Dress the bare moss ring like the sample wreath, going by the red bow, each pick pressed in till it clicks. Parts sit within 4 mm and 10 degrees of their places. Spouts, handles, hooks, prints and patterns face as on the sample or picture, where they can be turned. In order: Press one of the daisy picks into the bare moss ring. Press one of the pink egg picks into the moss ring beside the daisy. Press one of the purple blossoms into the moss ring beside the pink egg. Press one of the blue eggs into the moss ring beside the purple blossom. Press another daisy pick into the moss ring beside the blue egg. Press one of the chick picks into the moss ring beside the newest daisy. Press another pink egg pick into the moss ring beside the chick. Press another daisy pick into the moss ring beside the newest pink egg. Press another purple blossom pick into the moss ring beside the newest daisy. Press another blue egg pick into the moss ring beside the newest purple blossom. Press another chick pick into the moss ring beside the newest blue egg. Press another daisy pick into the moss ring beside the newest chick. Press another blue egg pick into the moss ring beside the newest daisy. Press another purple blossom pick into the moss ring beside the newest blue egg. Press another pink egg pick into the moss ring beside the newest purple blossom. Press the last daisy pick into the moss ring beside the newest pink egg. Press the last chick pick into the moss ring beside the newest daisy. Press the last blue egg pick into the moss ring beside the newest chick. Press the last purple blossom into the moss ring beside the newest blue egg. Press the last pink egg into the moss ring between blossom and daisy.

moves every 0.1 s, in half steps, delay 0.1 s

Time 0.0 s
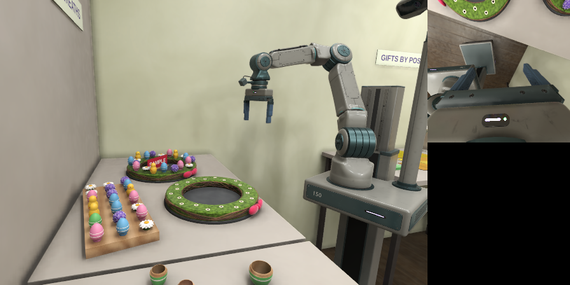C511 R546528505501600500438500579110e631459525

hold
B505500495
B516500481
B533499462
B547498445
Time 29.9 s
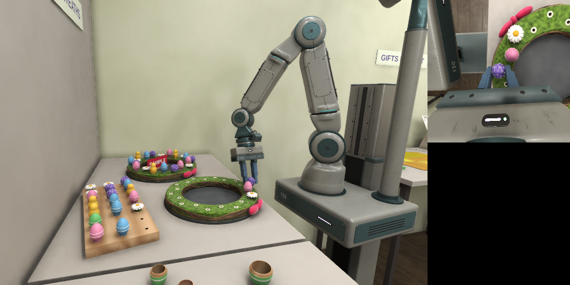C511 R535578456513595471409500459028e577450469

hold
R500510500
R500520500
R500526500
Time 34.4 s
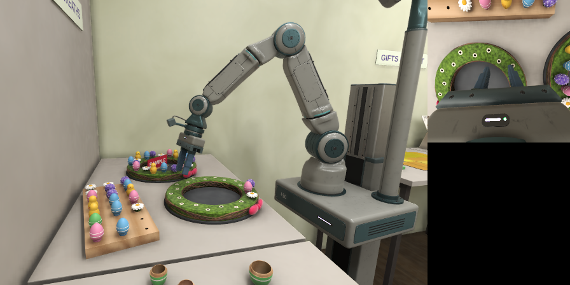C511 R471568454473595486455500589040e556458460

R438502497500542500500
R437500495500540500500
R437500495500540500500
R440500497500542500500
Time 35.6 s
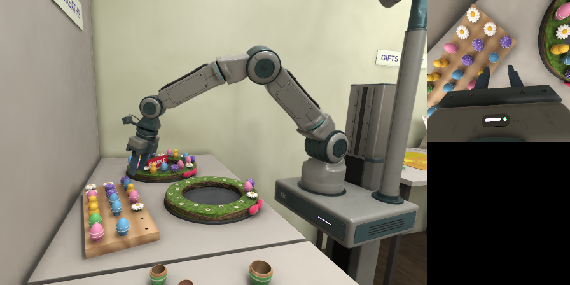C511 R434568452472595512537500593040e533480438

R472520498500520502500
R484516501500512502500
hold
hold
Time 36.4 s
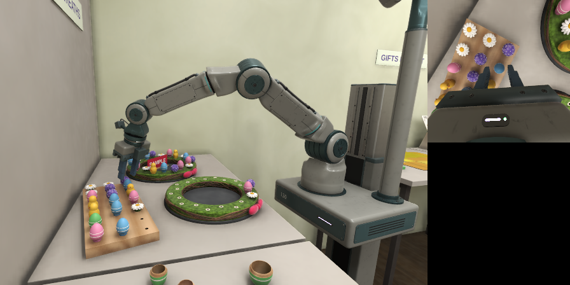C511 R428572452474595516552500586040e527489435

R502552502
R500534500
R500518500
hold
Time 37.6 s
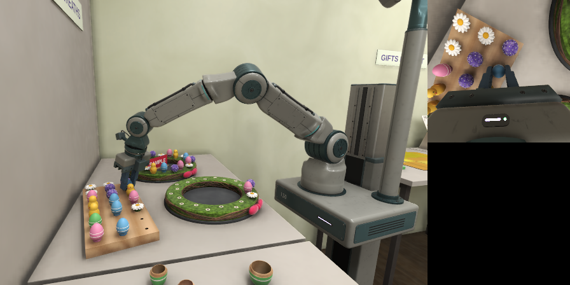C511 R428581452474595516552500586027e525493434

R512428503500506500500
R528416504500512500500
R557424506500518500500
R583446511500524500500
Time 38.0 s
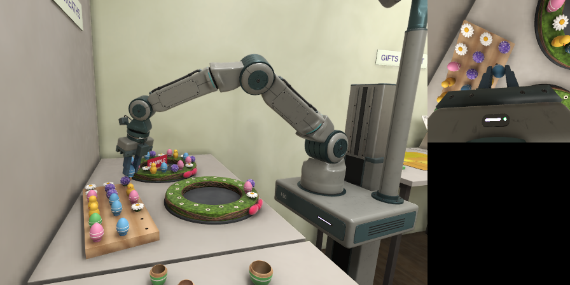C511 R432567453474595518556500583027e529486434

R604472516500528498500
R612490517500528498500
R616498517502528498500
R618500517502528500500
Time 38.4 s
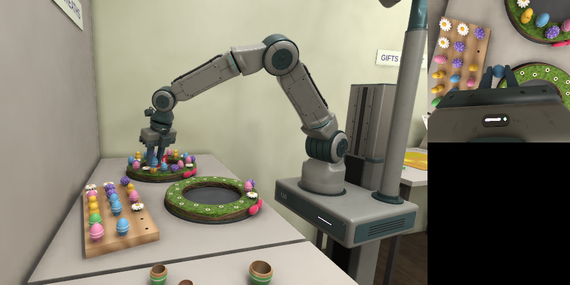C511 R453561455478595522571500571027e544473431

R618500517502528500500
R618500517500528498500e576460492
R616500517500528498500
R616500517500528498500
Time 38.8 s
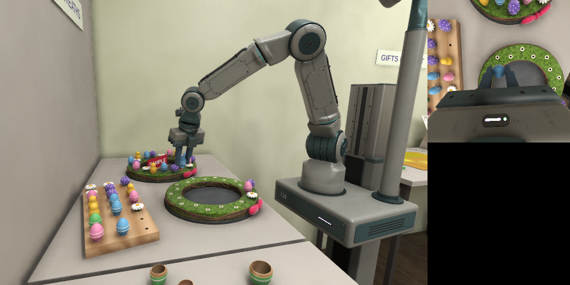C511 R480561459484595526585500553027e564461430

R616500517500528500500
R618500519500530500500
R618500517502530498500
R616500517502528498500
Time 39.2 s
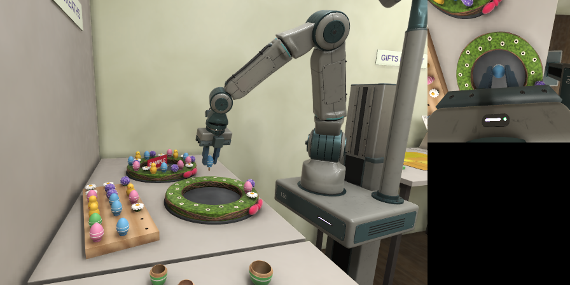C511 R504562462489595529594500535027e580454435

R608506516500526500500
R597514514500526500500
R573532510500520498500
R549548506502514498500
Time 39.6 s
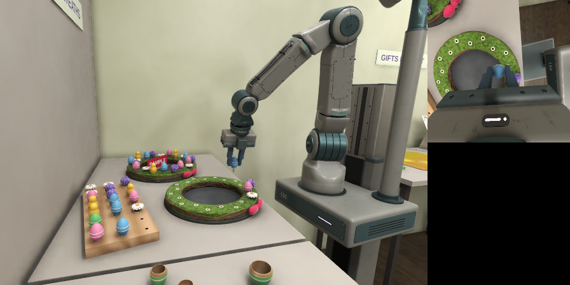C511 R522564465494595530598500520027e591450443

R524550504
R510538503
R502520502
hold
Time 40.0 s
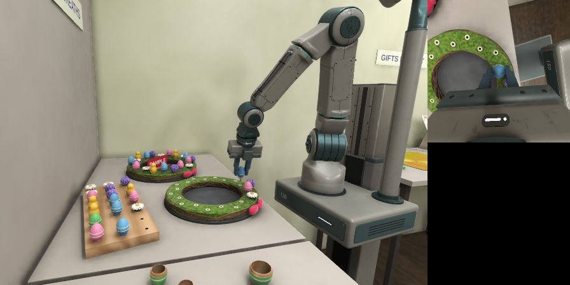C511 R527573466496595531599499516027e588451437

hold
hold
R500508498
R500516498
R500522498
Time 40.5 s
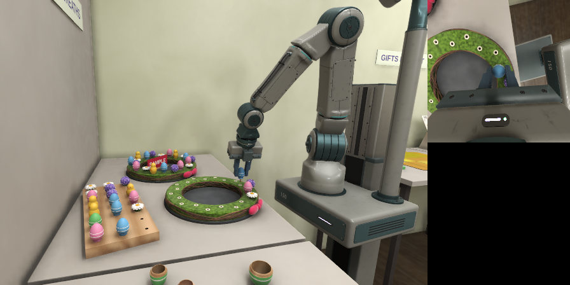C511 R527573465496595531599499516027e587452436

R500522500
R500516500
hold
hold
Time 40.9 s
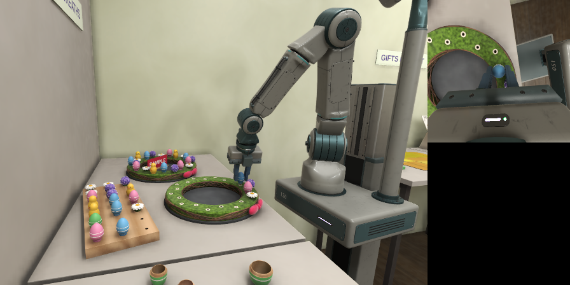C511 R527578465496595531599499516027e583454432

hold
R500510500
R500520500
R500526502
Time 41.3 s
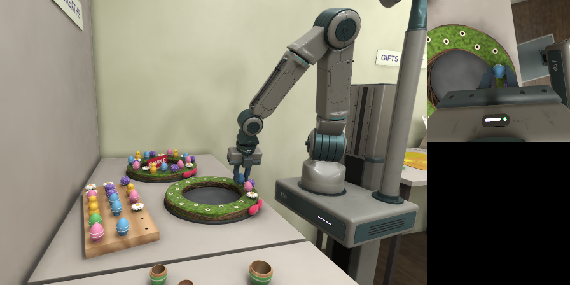C511 R527579465496595531599499516027e581455431

R500526500
R500528500
hold
hold
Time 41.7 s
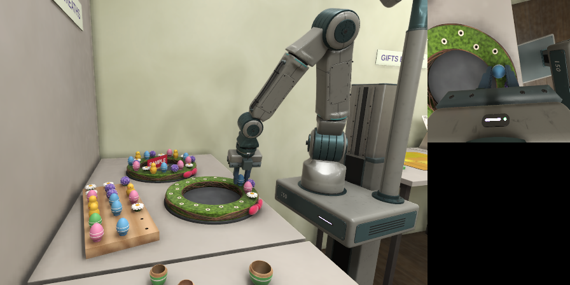C511 R527580465495595532599500515028e580455429

hold
R500508500
R500496500
R500494500
hold
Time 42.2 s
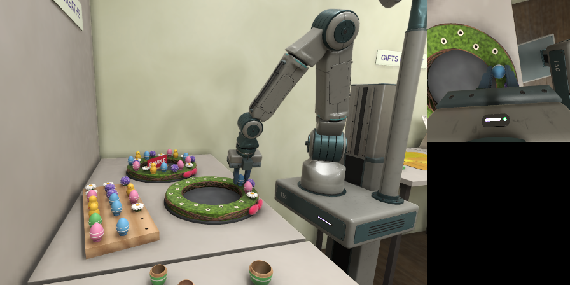C511 R527581465496595532599499516027e581455430

hold
R500494500500500500511
hold
hold
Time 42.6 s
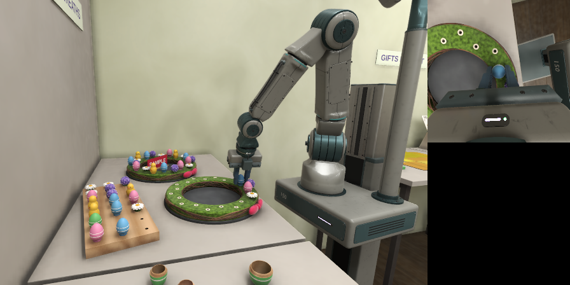C511 R527580465495595531599500516038e581455431

hold
R500496500
R500476500
R498456500
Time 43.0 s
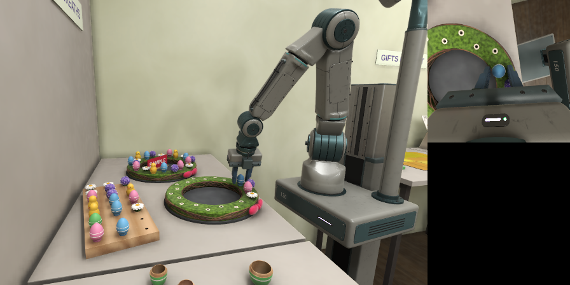C511 R527579465496595531599499516038e583454432

R496444496498496500500
R489446493498492500509
R466466479500484500500
R443488464500474498500
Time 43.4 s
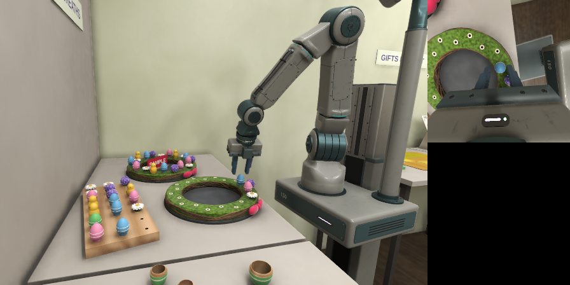C511 R526569464495595530598500518046e590450440

R420500448498468498500
R407500443496464498500
R401500440498462500500
R401502438498460500500
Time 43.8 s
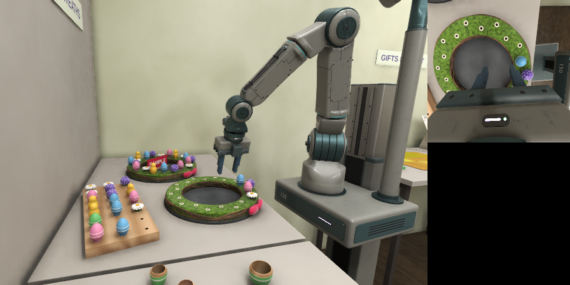C511 R509568454489596527591499541047e580454432

R401502436496460498500
R401500438496460498500
R401500438496460498500
R401500438496460500500
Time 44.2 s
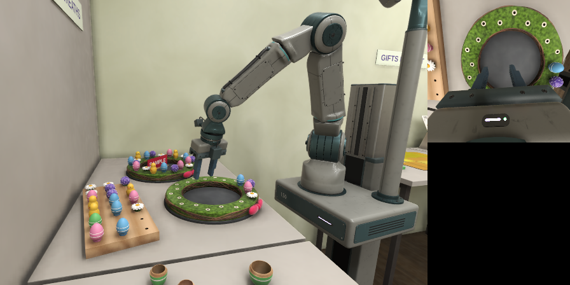C511 R490568443484596522578499562047e571459428

R401500438498462498500
R399500438498462498500
R401500438498460498500
R403502441498460498500
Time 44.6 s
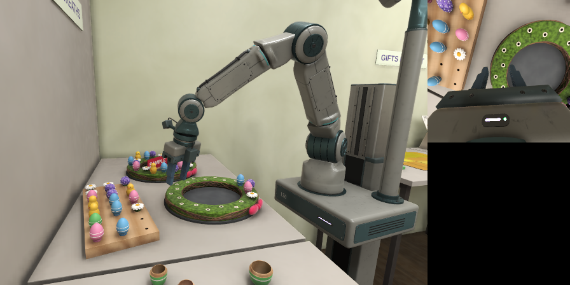C511 R470568430481597515558499581047e557466425

R411508445498464498500
R422514450498468498500
R443518464498476500500
R464518479498484500500
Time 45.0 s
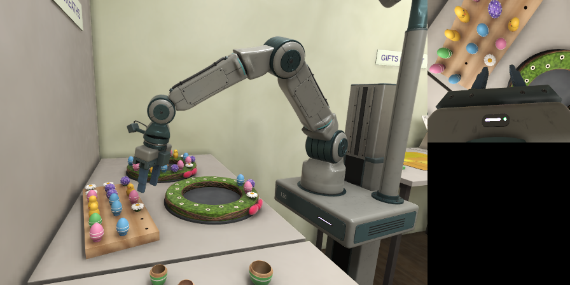C511 R451569419480597509535499594047e543477424

R483512489
hold
hold
hold
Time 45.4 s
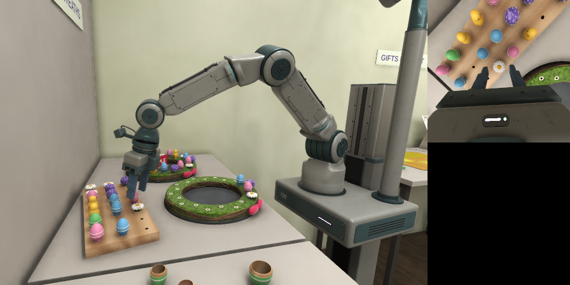C511 R446572416479598507528500596047e539481424

hold
R500530502
R500556502
R498560502
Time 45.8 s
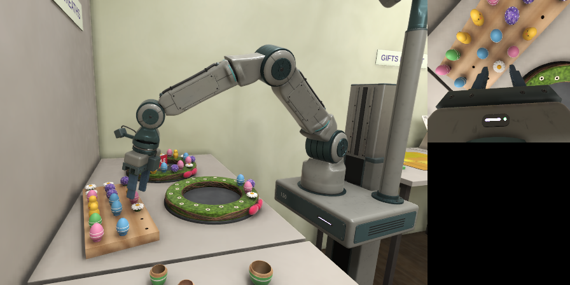C511 R447573416479598506528500596047e539481424

R498540500
R500520502
R502508500
hold
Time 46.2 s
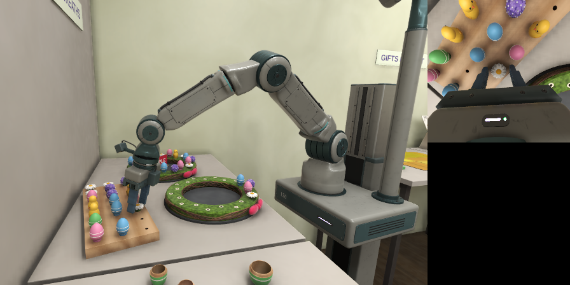C511 R446583416479598507528500596047e536485423

R500498500500500500473
hold
hold
hold
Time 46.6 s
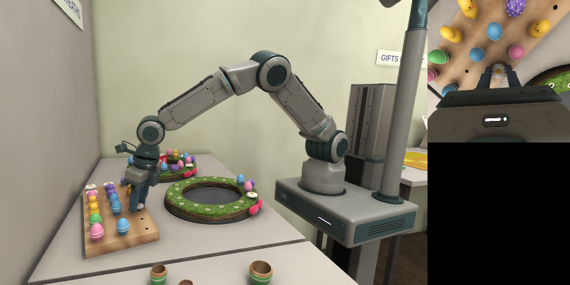C511 R446583416479598507528500596033e536485423

R500496500
R500478500
R502454502
R511428507500506502500
R521416516500514500500
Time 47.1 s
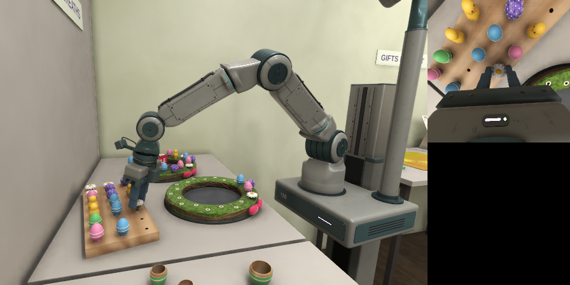C511 R446578416479598507528500596033e537483424

R543424533500524500500e553450506
R564446551500532500500e561446505
R581472564500536500500
R588488569500536498500
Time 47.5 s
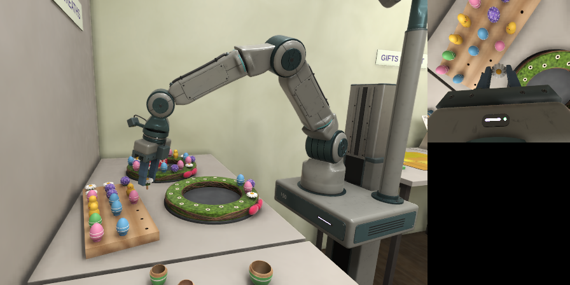C511 R457563424480597510546500589033e551470426

R590500571500536498500
R590500573502536498500
R590500573502536500500
R590500571500536500500
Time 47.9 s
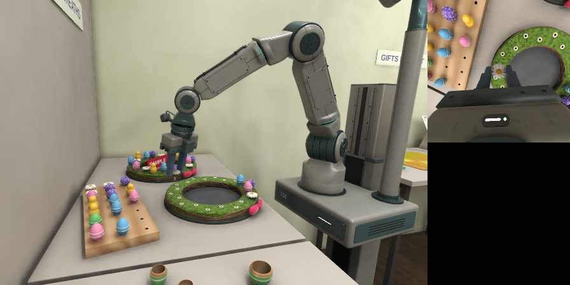C511 R473563437483598514564500577033e560463430

R590500571500538498500
R590498573500538498500
R590500571500536498500
R590500571500536500500
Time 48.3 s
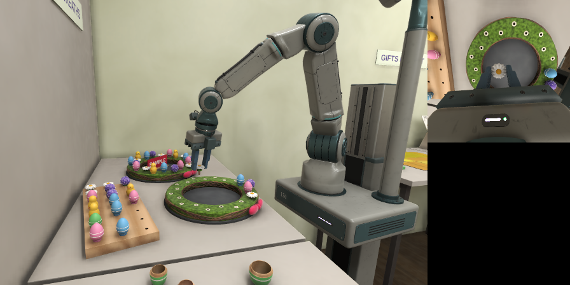C511 R492563451487598518582500557033e572455436

R590500571502536500500
R590500571502536500500
R584506568500536498500
R575514560500534498500
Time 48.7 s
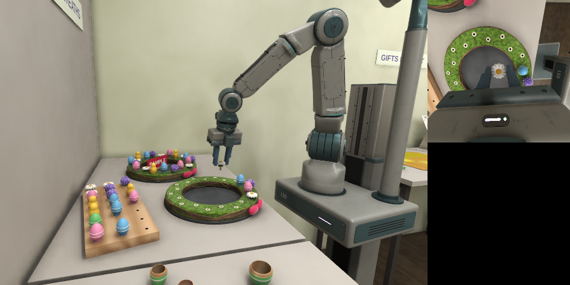C511 R510563466492597521594500534033e583450447

R556532546502526498500
R538548529502516500500
R519550515
R506538506500502500500
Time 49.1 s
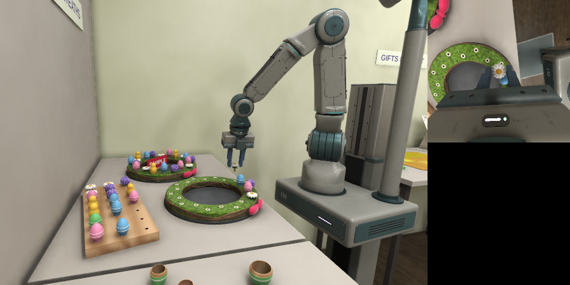C511 R523570475497597522599500516033e584449450

R500520504
hold
hold
hold
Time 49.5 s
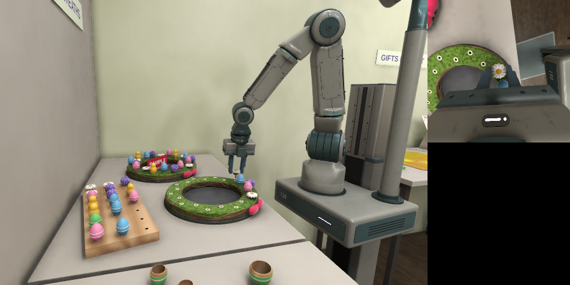C511 R524574476497598522599500515033e581450447

R500508498498500504500
R502516496499500508500
R502522498498500506500
R500522498
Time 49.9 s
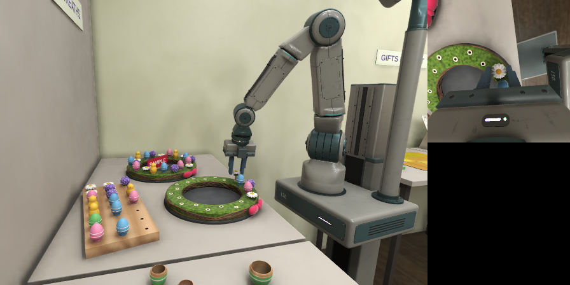C511 R524576476494597521599503515033e580451447

hold
R500506500
hold
hold
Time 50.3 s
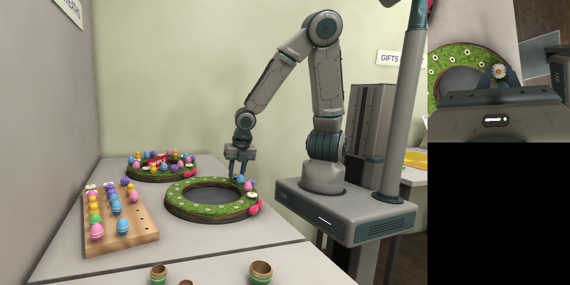C511 R524579476493598521599503515033e578451445

R498510500
R500520500
R500526500
R500526500
